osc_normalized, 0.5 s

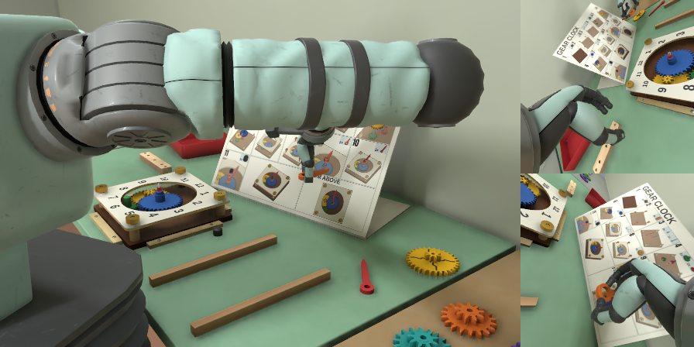R 518 -232 113, 1 -1 -100, 90 43 0, 15, tips 14 18 91, 15 53 92, 5 37 55. L 589 250 153, 0 -1 -100, -53 85 -1, 40, tips 13 -13 104, 20 -66 105, 5 -65 105. Base. Camera -313 -547 461, 84 42 -36, 44 -90 -2

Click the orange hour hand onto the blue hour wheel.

[-0.103, 0.753, -0.066, 0.012, 0.000, 0.131, 1.00, -0.013, -0.002, 0.002, -0.003, -0.001, -0.006, 0.000, 0.006, -0.006, 0.000, 0.002, 0.000, 0.000, 0.000, 0.000, 0.01, 0.000, 0.000, 0.000, 0.000, 0.000, 0.000, 0.000, 0.000, 0.000, 0.000, 0.000, 0.000]
